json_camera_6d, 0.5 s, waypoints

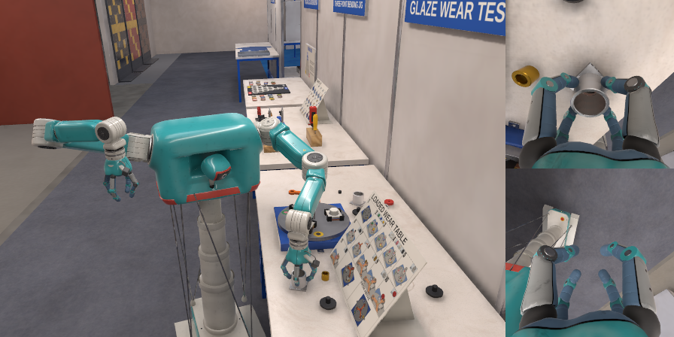R -417 81 1319, 4 92 39, -98 -4 19, 44, tips 0 -29 123, 29 0 123, 0 29 123, -29 0 123. L 153 361 1367, 5 92 40, -26 39 -88, 46, tips 0 30 122, 29 0 122, 0 -29 121, -29 0 121. Base. Camera 897, -4 -92 -38
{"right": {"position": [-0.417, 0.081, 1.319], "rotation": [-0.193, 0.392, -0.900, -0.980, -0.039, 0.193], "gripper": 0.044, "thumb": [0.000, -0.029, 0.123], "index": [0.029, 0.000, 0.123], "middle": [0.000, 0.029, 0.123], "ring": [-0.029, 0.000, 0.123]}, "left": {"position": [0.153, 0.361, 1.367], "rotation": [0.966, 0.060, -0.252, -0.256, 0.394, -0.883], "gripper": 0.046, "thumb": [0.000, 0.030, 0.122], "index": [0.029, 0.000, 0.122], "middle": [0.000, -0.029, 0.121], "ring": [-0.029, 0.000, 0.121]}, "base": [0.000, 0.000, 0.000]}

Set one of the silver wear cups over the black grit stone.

{"right": {"position": [-0.417, 0.081, 1.320], "rotation": [-0.193, 0.391, -0.900, -0.980, -0.039, 0.193], "gripper": 0.044, "thumb": [0.000, -0.029, 0.123], "index": [0.029, 0.000, 0.123], "middle": [0.000, 0.029, 0.123], "ring": [-0.029, 0.000, 0.123]}, "left": {"position": [0.153, 0.360, 1.366], "rotation": [0.966, 0.061, -0.252, -0.255, 0.394, -0.883], "gripper": 0.028, "thumb": [0.000, 0.009, 0.114], "index": [0.001, 0.000, 0.108], "middle": [0.000, -0.001, 0.109], "ring": [-0.001, 0.000, 0.109]}, "base": [0.000, 0.000, 0.000]}
